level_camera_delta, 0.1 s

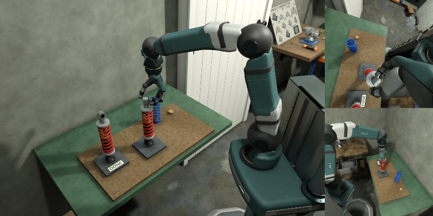R -80 629 896, -60 80 -7, 79 60 9, 34, tips 14 21 125, 22 68 125, 4 71 125. Base. Camera 928, -1 60 80, 100 2 0

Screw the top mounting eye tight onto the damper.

R498500502500445500501t501501500i500503500m500500500 B500500500
